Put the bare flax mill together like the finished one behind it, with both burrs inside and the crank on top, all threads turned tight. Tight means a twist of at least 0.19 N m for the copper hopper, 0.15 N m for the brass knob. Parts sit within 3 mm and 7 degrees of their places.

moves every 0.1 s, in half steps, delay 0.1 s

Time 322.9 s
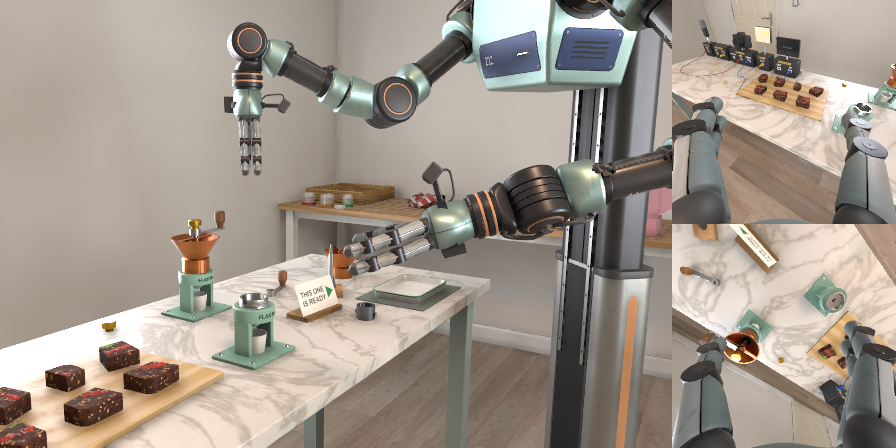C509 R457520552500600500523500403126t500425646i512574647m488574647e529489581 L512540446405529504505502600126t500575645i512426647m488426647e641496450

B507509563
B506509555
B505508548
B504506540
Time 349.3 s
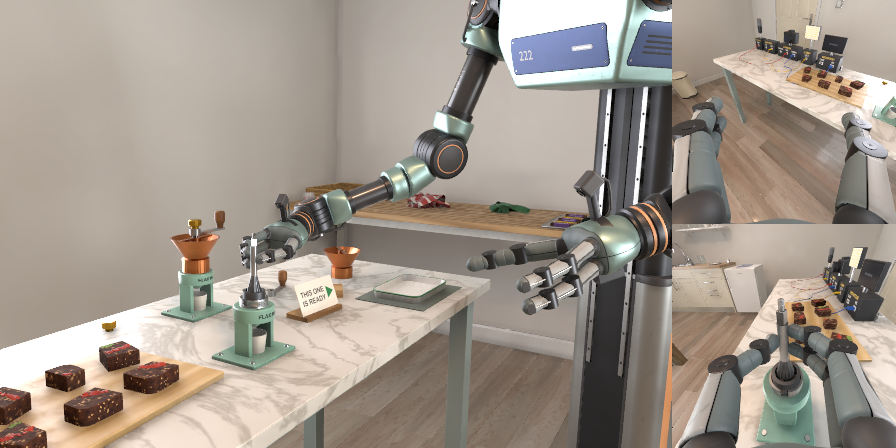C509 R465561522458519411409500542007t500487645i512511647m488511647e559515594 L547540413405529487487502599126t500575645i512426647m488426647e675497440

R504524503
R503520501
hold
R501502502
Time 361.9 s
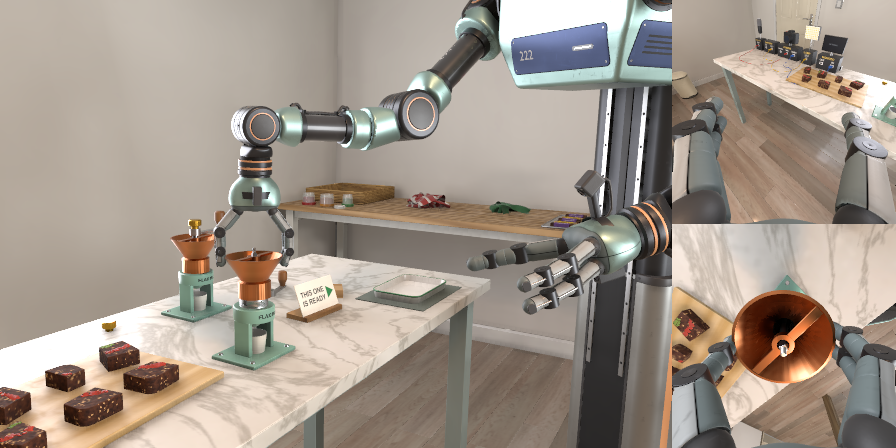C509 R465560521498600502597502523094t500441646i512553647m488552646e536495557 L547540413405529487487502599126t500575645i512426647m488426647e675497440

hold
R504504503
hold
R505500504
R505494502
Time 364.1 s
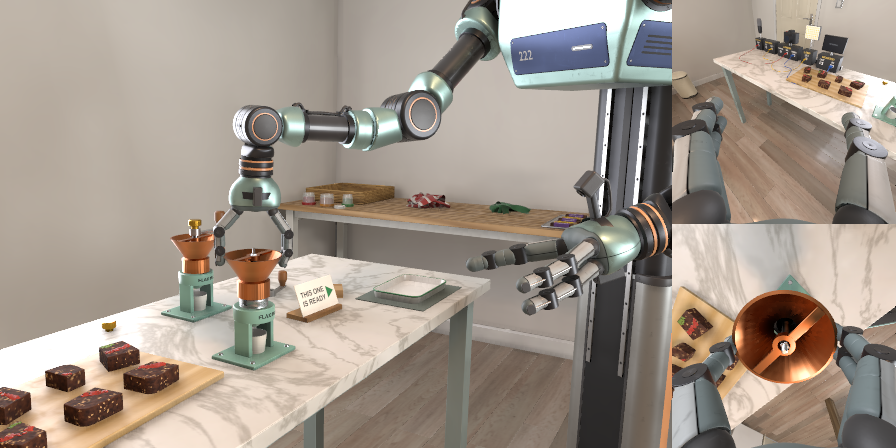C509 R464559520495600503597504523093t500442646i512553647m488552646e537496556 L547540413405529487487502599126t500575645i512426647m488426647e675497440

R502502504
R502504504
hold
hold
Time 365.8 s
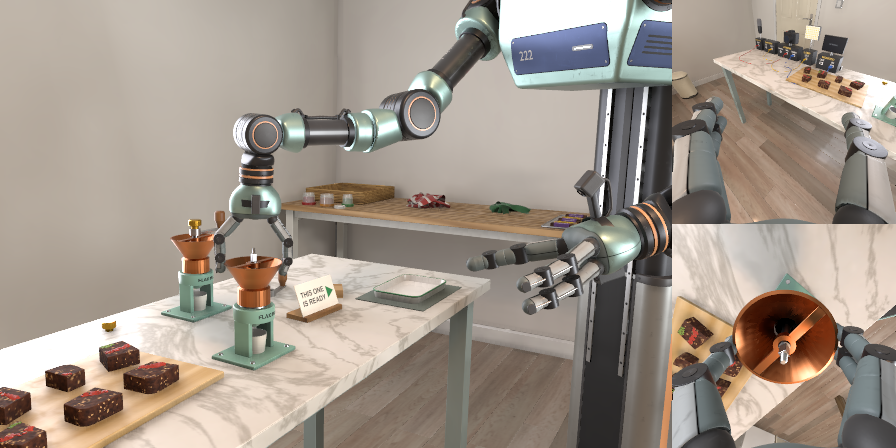C509 R464563520495600503599504515093t500443646i512553646m488553646e537495556 L547540413405529487487502599126t500575645i512426647m488426647e675497440

R501500502500602500500
R502500504500608500500
R502498504500608500500
R502498504499612498500
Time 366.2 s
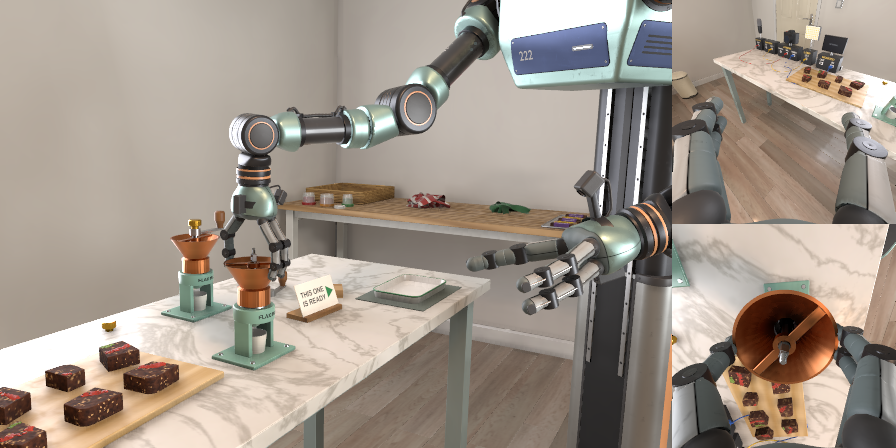C509 R464563520498600505584505446093t500442646i512553646m488552647e535493555 L547540413405529487487502599126t500575645i512426647m488426647e675497440

R502500504500612500500
R502498504500614500500
R502498504498618501500
R502498504498616501500
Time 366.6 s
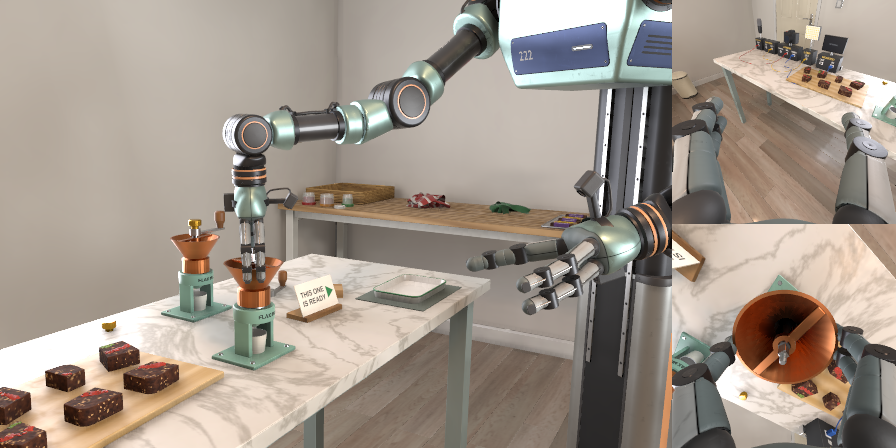C509 R464563520503600505503505400093t500442646i512553646m488552647e532490555 L547540413405529487487502599126t500575645i512426647m488426647e675497440

R505498504500614500500
R504498503500616500500
R504498503498616501500
R504498503498614501500
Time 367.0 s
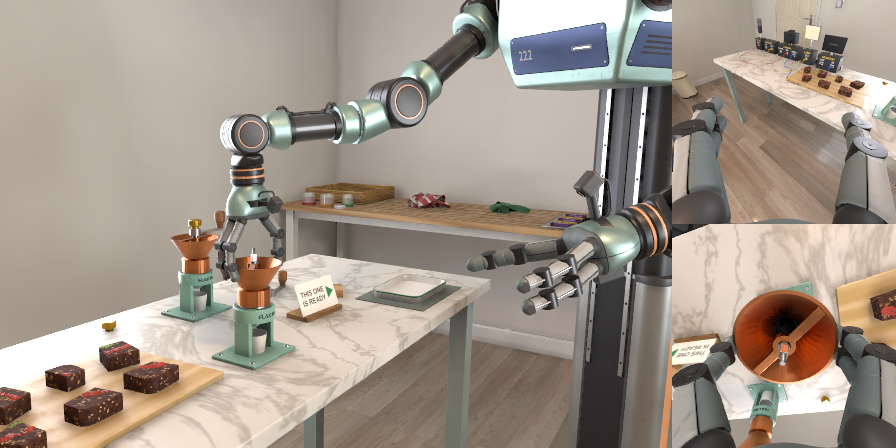C509 R465563520506600502433505426093t500442646i512552646m488552647e531490556 L546540413405529487487502599126t500575645i512426647m488426647e675497440

R504498503500614500500
R504498503500616500500
R504498503499616503500
R504498500501616502500
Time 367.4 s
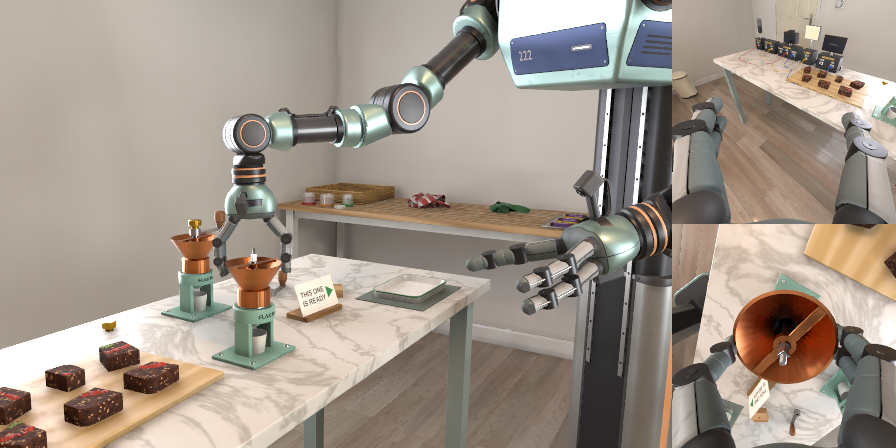C509 R465563520505600496401505513093t500443646i512553646m488552647e532492558 L546540413405529487487502599126t500575645i512426647m488426647e675496440

R504498500500616500500
R503498501501612502500
R503498501501610502500
R503498501501610502500
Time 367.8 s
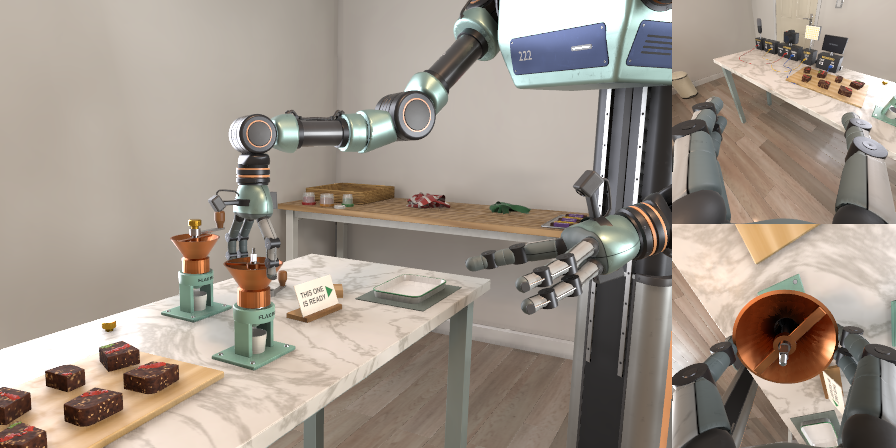C509 R465563520501600495437505578093t500443646i512553646m488552647e535496559 L546540413405529487487502599126t500575645i512426647m488426647e675496440

R503498501501608502500
R503498501501610502500
R503498501500612500500
R503498501502602499500
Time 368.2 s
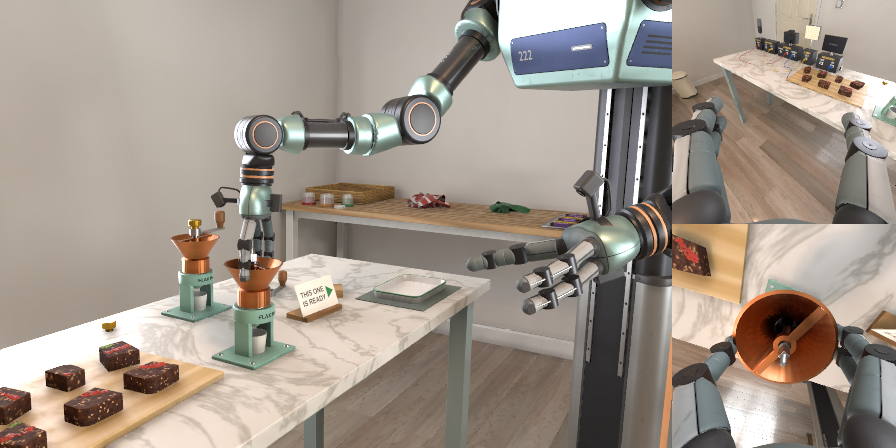C509 R465563520496600496515505599093t500443646i512553646m488552647e538498559 L547540413405529487487502599126t500575645i512426647m488426647e675497440

R501498502502586499500
R501500502503560501500t500505500i500496500m500496500
R503500501503532501500t500499500i500500501m500500501
R503498501500508500500t500498500i500502500m500502500
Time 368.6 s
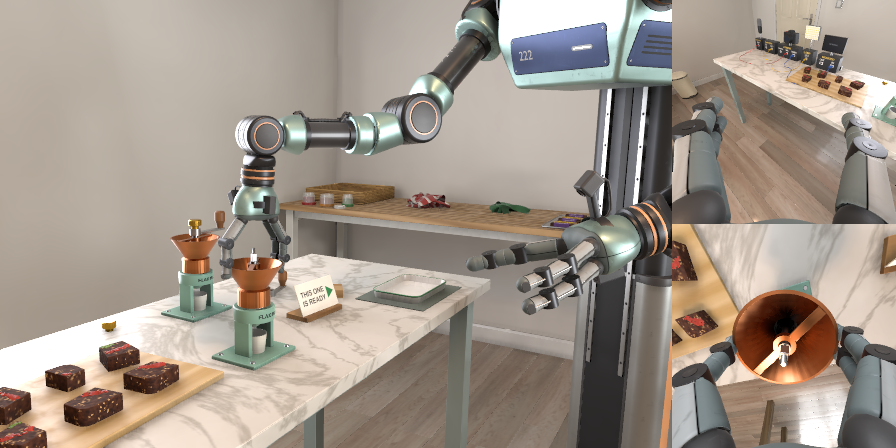C509 R464564520495600499571504570093t500443646i512553646m488552647e538497558 L547540413405529487487502599126t500575645i512426647m488426647e675497440

R501498502499494498500t500498500i500503500m500503500
R501498502501478497500t500497500i500503500m500503500
R499494503502456499500t500493500i500509500m500508500
R500492504501432497500t500493500i500511500m500509500
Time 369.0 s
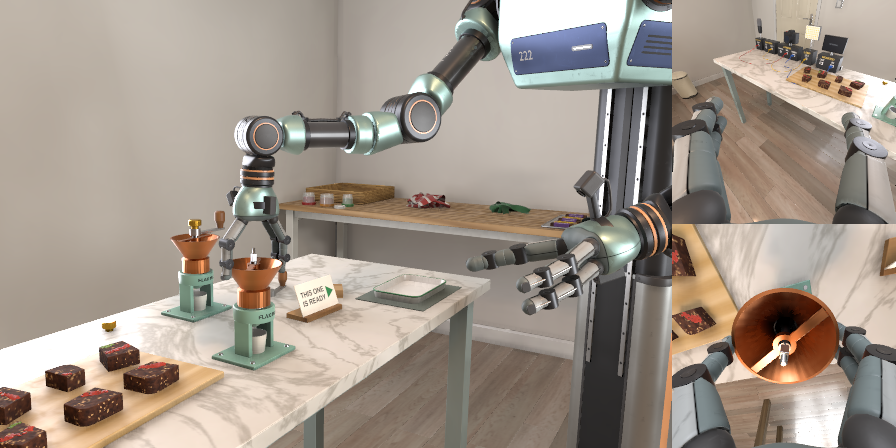C509 R465564520496600499569504573099t500440646i512556646m488555647e537497557 L547540413405529487487502599126t500575645i512426647m488426647e675497440

R502492504503410496500t500496500
R502490504503396496500i500503500
R502492504503392496500t500501500
R502492504504392498500
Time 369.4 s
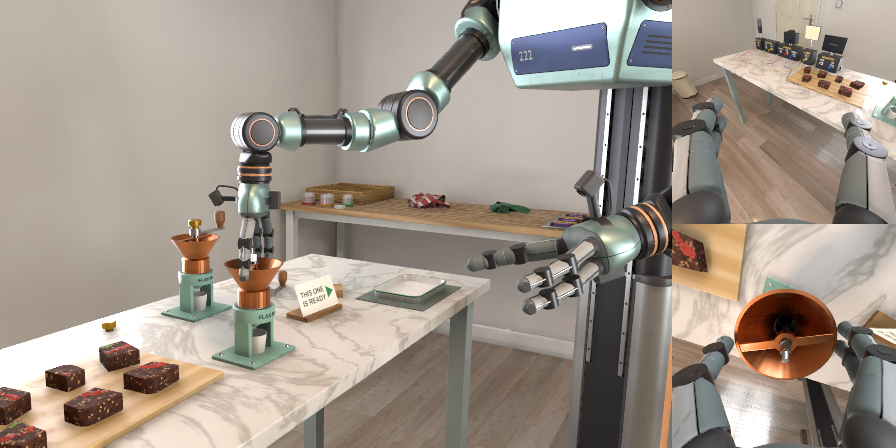C509 R465562520499600499502501600114t500434646i512566647m488564647e536495557 L547540413405529487487502599126t500575645i512426647m488426647e675497440

R502492504502392499500i500499500
R504496503502392499500
R502498504500394500500
R502498504499392498500
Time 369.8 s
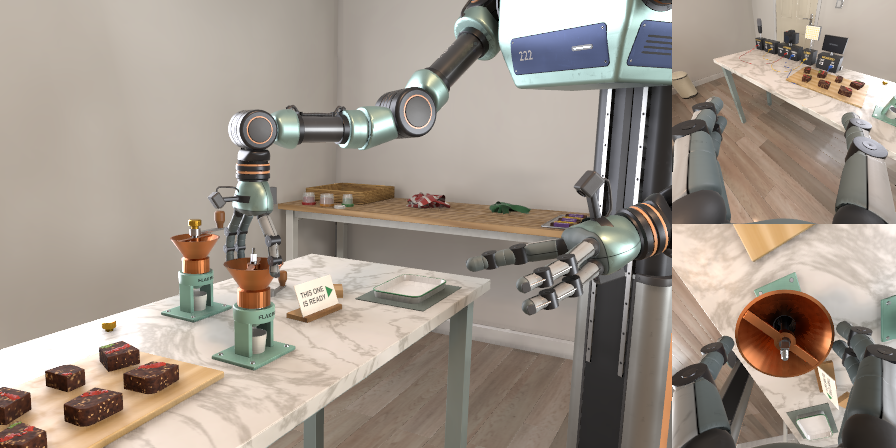C509 R465561520500600500436500577113t500434645i512565647m488564647e535494557 L547540413405529487487502599126t500575645i512426647m488426647e675497440

R502498504500392500500
R502498504500390500500
R502498504500392500500
R502498504500392500500
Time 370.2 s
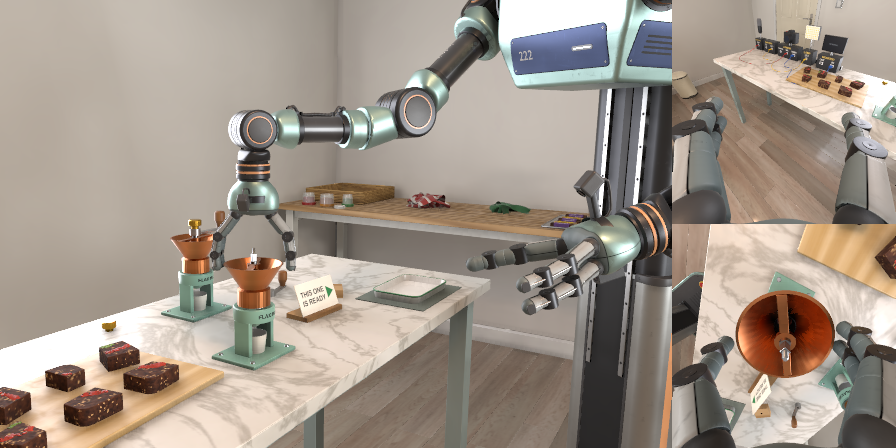C509 R465561520500600500400500496113t500434645i512565647m488564647e535494557 L547540413405529487487502599126t500575645i512426647m488426647e675497440

R502498504500390500500
R502498504499390498500
R502498504499392498500
R499498503500392500500
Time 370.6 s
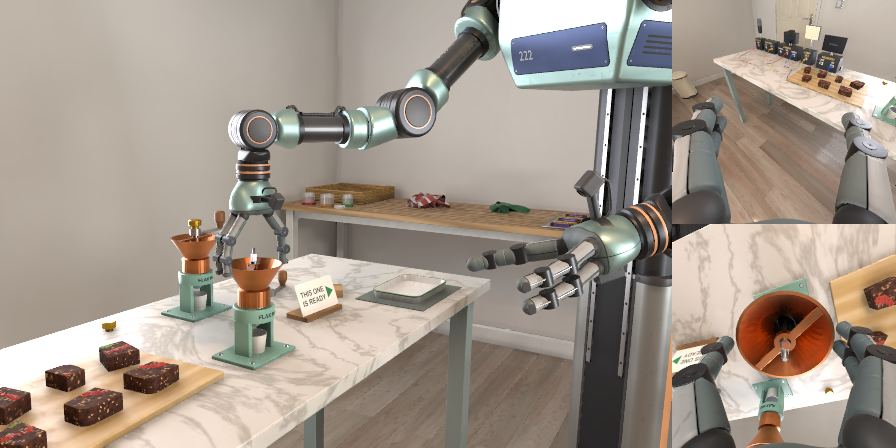C509 R465561520501600500435501424113t500434645i512565647m488564647e535494557 L547540413405529487487502599126t500575645i512426647m488426647e675497440

R501498502498390501500
R501498502498390501500
R502498504500394500500
R502498504500400500500t500505500i500495500m500496500
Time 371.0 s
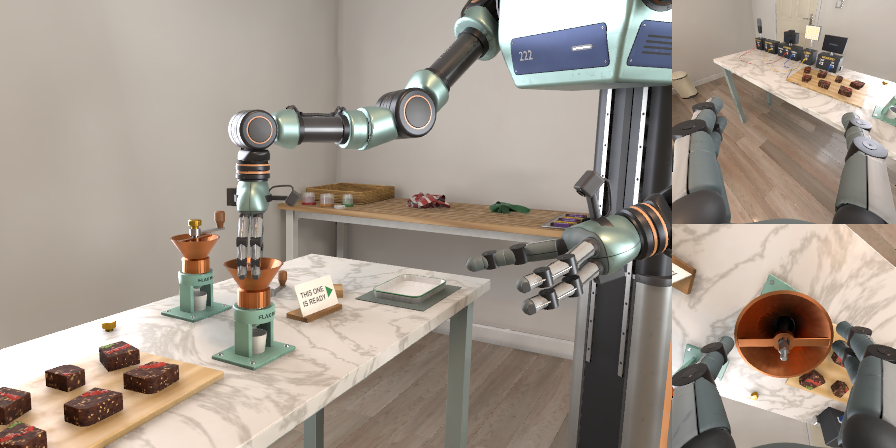C509 R465561520500600500511500401113t500434645i512565647m488564647e535494557 L547540413405529487487502599126t500575645i512426647m488426647e675497440

R501498502500418500500
R501498502500446500500i500495500m500496500
R501498502500476500500t500503500i500495500m500496500
Ri500495500m500496500
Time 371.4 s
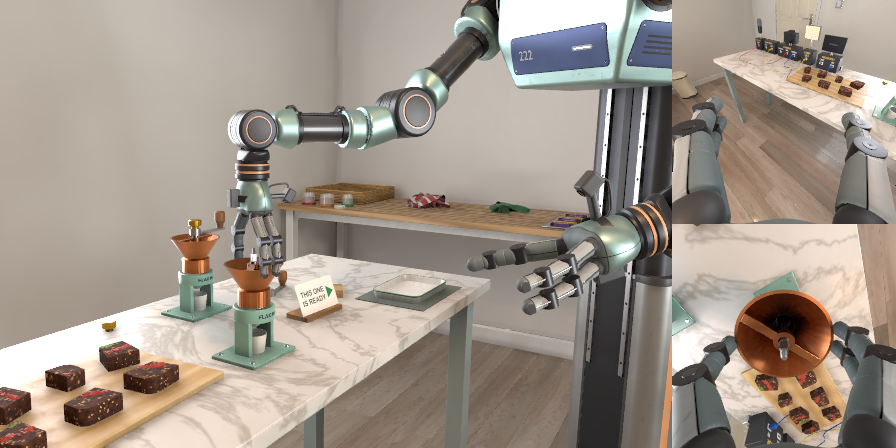C509 R464561520500600500559500419104t500439646i512560647m488560647e535494557 L547540413405529487487502599126t500575645i512426647m488426647e675497440

Rt500502500i500495500m500496500
Rt500498500i500495500m500501500
R502498504500516500500t500502500i500498500m500498500
R502498504500540500500t500507501i500495501m500495501
R502498504500568500500t500513502i500493501m500491501
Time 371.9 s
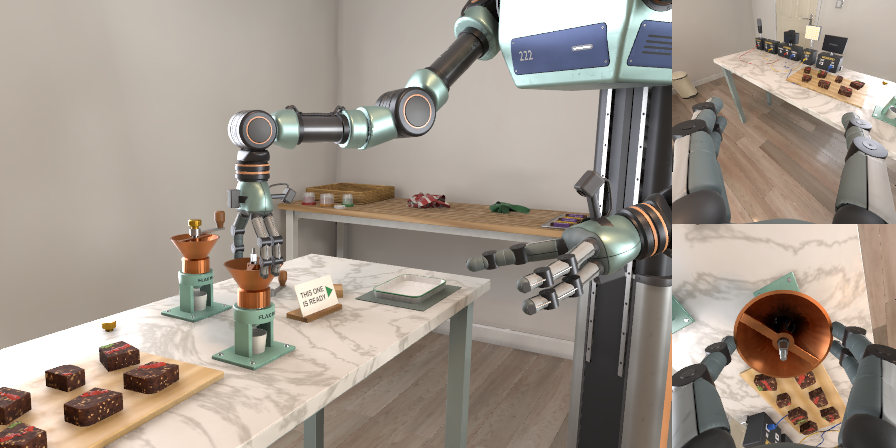C509 R465561520500600500556500417101t500439645i512556646m488558647e535494557 L547540413405529487487502599126t500575645i512426647m488426647e675497440

R502498504500594500500i500492501
R502498504500604500500t500513501i500490501m500490501
R502498504500610500500
R504498503498608501500
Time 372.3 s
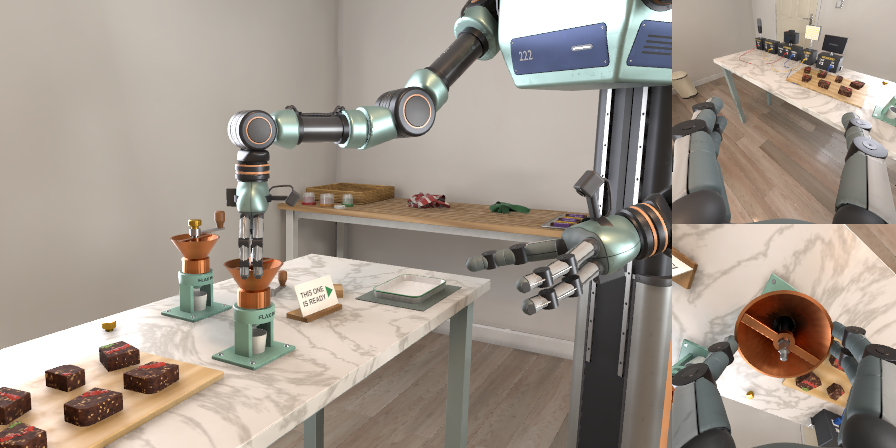C509 R465561520500600501506501400098t500441646i512556647m488557647e535494557 L547540413405529487487502599126t500575645i512426647m488426647e675497440

R504498503498610501500
R504498503500608500500
R504498503500608500500
R504498503500608500500
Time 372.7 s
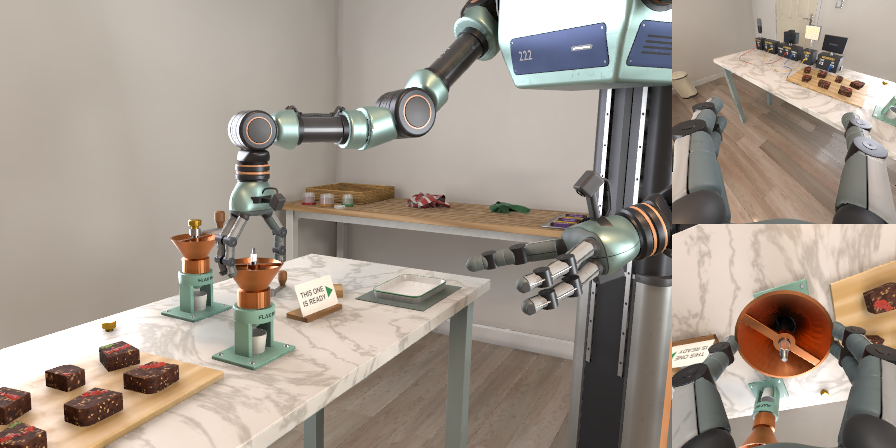C509 R465562520500600500424501435098t500442646i512556647m488557647e535494557 L546540413405529487487502599126t500575645i512426647m488426647e675497440

R504498503500610500500
R503498501500610500500
R503498501501608502500
R504498503501606502500
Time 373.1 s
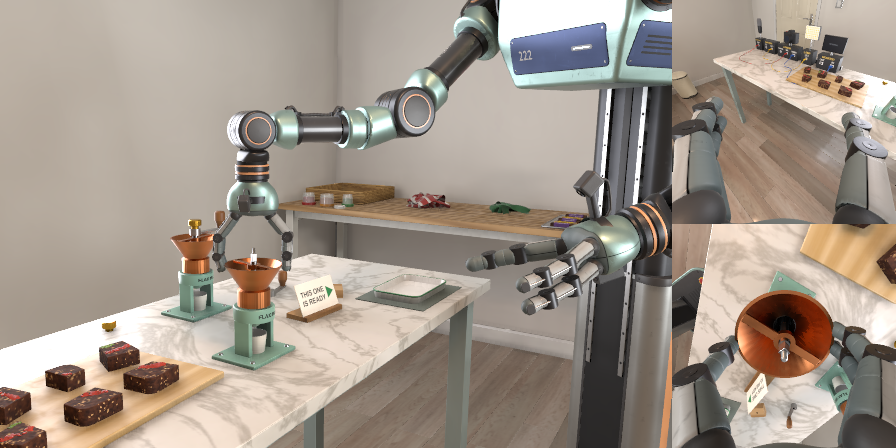C509 R465562520501600500401501512098t500442646i512556647m488557647e534494557 L546540413405529487487502599126t500575645i512426647m488426647e675496440

R503498501498606501500
R503498501498598501500
R503498501501582502500
R503498501500566500500
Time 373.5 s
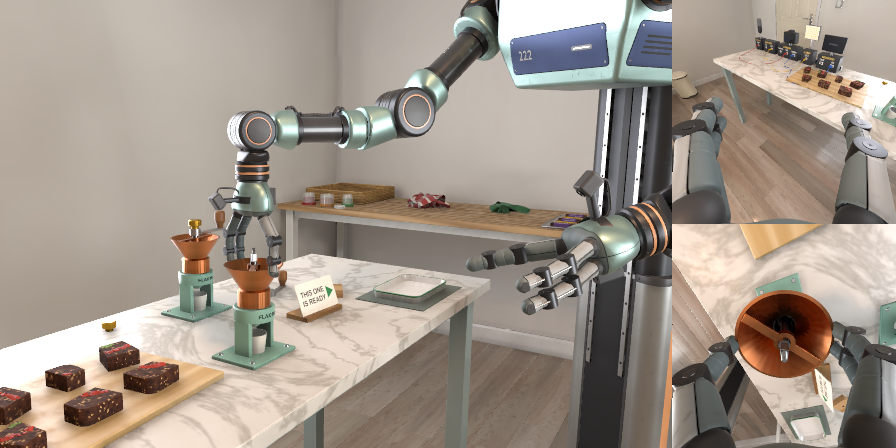C509 R465562520500600500438500579098t500442646i512556647m488557647e535494557 L546540413405529487487502599126t500575645i512426647m488426647e675496440

R503498501500556500500
R503498501500550500500
R503498501500548500500
R503496501501550502500
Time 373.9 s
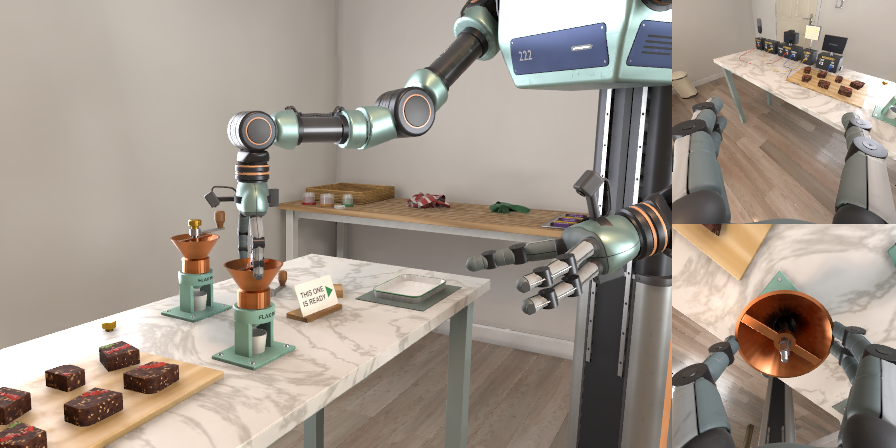C509 R465562520501600500478500597098t500442646i512556647m488557647e534494557 L547540413405529487487502599126t500575645i512426647m488426647e675497440

R503496501501550502500
R501496502500540500500
R497496504500522500500t500511501i500487501
hold
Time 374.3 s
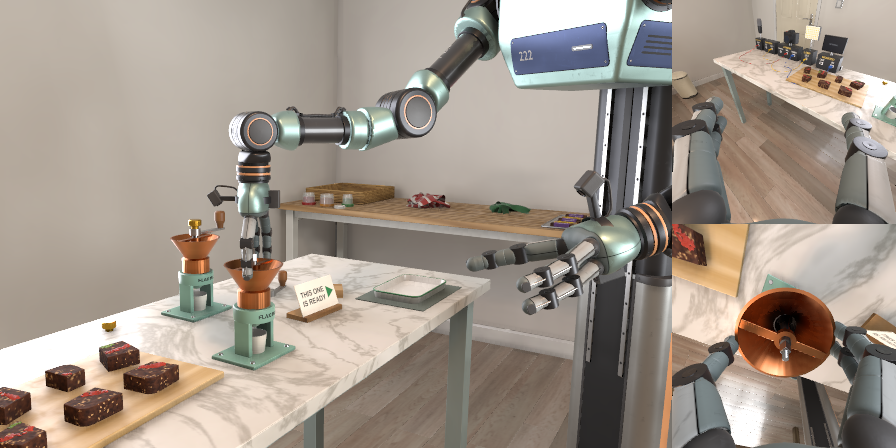C509 R465562520500600500510500600098t500442646i512557647m488556647e535494557 L547540413405529487487502599126t500575645i512426647m488426647e675497440

hold
hold
R505494502t500506500i500495500m500496500
R504490500t500501500i500501500m500501500
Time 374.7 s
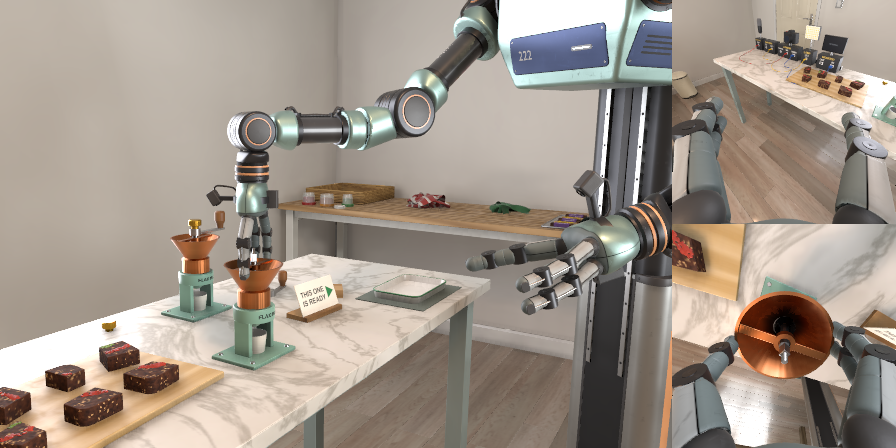C509 R464562520500600500512500599097t500442646i512555647m488556647e535494557 L546540413405529487487502599126t500575645i512426647m488426647e675496440

R504476500t500499500i500502500m500502500
R503456501t500504500i500499500m500499500
R497442506497498504500t500508501i500492501m500493501
R484442516490492508500t500513501i500490501m500491501
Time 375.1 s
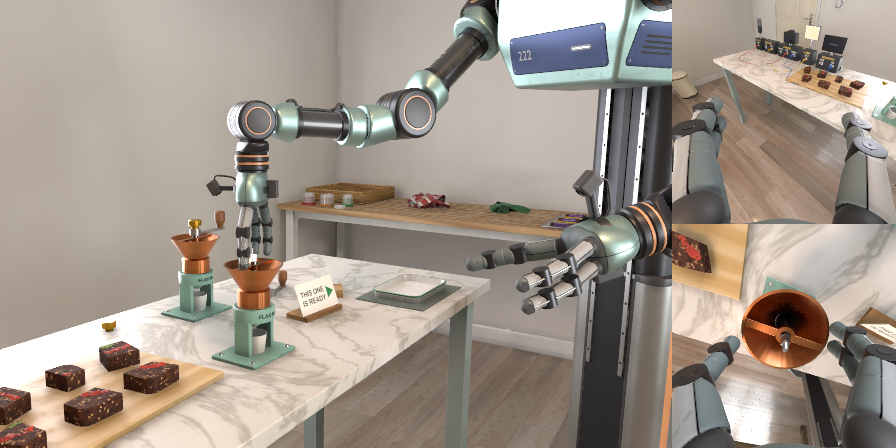C509 R464557520500600499513501599100t500441646i512558647m488558647e535495557 L546540413405529487487502599126t500575645i512426647m488426647e675496440

R457452538480478518500t500512501i500491501m500491501
R433466560473466529500t500502499i500496499m500496499
R423478579469456540500t500503499i500491499m500491499
R423484588471450550500t500503499i500490499m500491499
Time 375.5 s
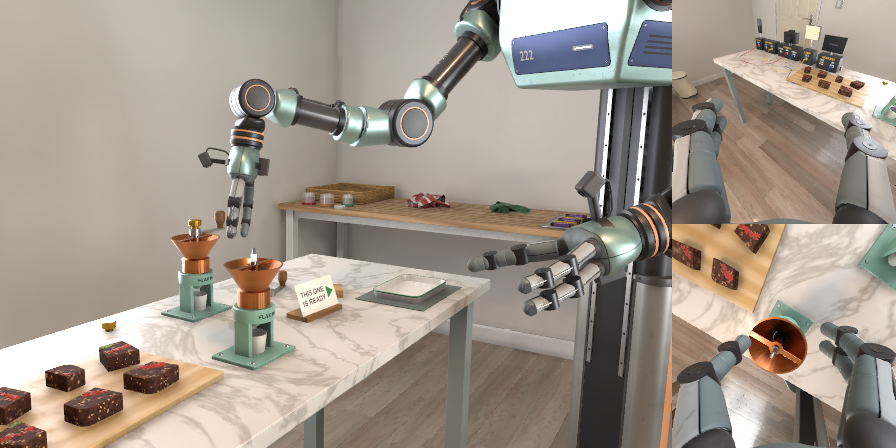C509 R456547526488598486497514599078t500453646i512548647m488549648e535499567 L547540412405529487487502599126t500575645i512426647m488426647e675497440

R431488586476454556500t500507500i500488500m500489500
R440488581483460557500t500508500i500488500m500488500
R452486570490470551500t500508500i500488500m500488500
R463488557493480545500t500511500i500495500m500495500
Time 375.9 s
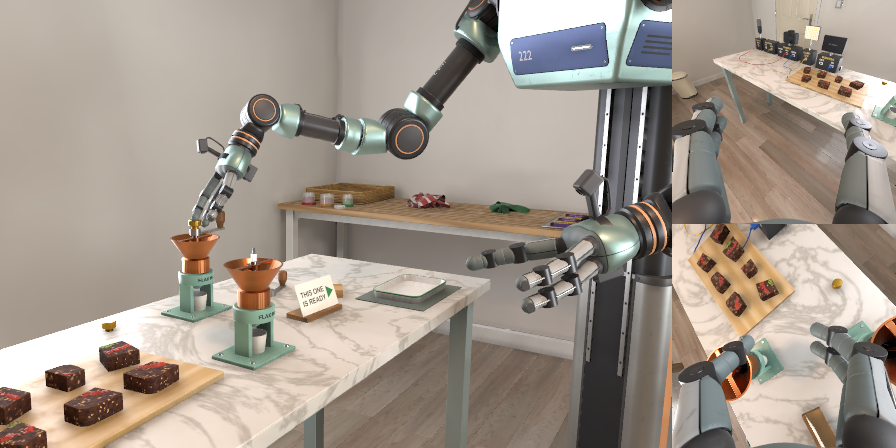C509 R439544544460583461456520587062t500458646i512536647m488538647e538504591 L547540413405529487487503599126t500575645i512426647m488426647e675497440

R471490548495486537500t500511500i500495500m500494500
R481492536497492527500t500503499m500497499
R491494521499496514500t500505499i500492499m500491499
Rt500502500i500499500m500498500
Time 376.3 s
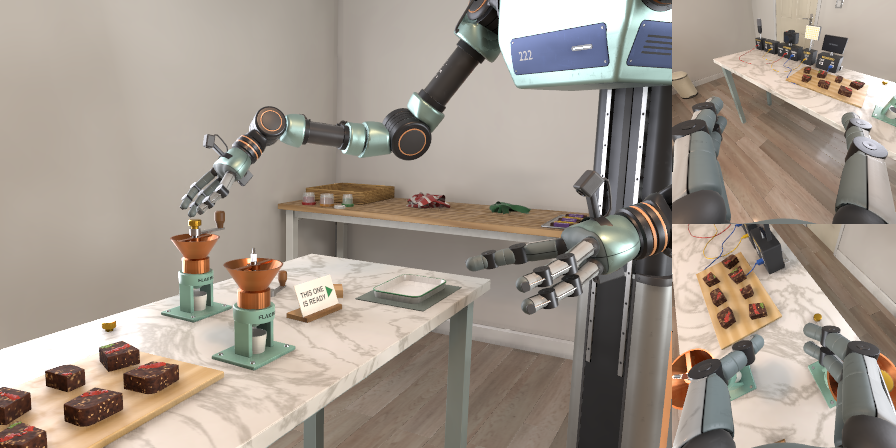C509 R432542555444568452442508581044t500468645i512529647m488529647e541505604 L547540413405529487487502599126t500575645i512426647m488426647e675497440

Rt500507499i500497499m500497499
Rt500501500i500502500m500502500
hold
Rt500498501
